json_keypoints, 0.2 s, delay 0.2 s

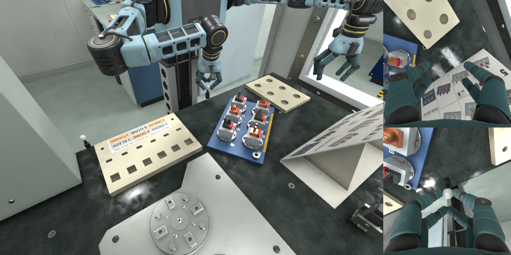R 317 -118 139, -22 12 -97, -51 -86 1, 13, tips 18 -13 131, 19 16 131, -19 5 128, -19 -5 128. L 601 201 200, 0 1 -100, 66 75 1, 60, tips 19 38 131, 19 -38 131, -19 -38 131, -19 38 131. Base. Camera 819 -531 548, -59 39 -71, 57 82 -2
{"right": {"points": [343.8, -132.2, 254.6, 325.3, -103.2, 138.4, 308.3, -131.8, 138.7], "thumb": [18.5, -13.2, 130.7], "index": [18.6, 16.2, 131.3], "middle": [-18.6, 5.0, 127.8], "ring": [-18.6, -5.2, 127.6]}, "left": {"points": [600.7, 199.9, 319.7, 627.2, 230.6, 199.9, 574.7, 170.5, 199.4], "thumb": [18.6, 37.9, 130.5], "index": [18.6, -38.1, 130.8], "middle": [-18.6, -38.3, 130.9], "ring": [-18.6, 38.1, 130.8]}, "base": [0.0, 0.0, 0.000]}

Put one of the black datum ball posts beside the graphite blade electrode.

{"right": {"points": [363.2, 0.8, 236.5, 342.1, 25.0, 120.5, 332.1, 7.2, 120.4], "thumb": [18.4, 8.3, 120.3], "index": [18.6, -16.8, 112.4], "middle": [-18.6, -16.0, 114.7], "ring": [-18.6, 16.4, 114.1]}, "left": {"points": [600.1, 201.0, 319.8, 626.4, 231.4, 200.0, 574.2, 171.6, 199.6], "thumb": [18.6, 38.2, 130.5], "index": [18.6, -38.2, 130.8], "middle": [-18.6, -39.3, 130.9], "ring": [-18.6, 38.3, 130.8]}, "base": [-0.1, 0.1, 0.000]}
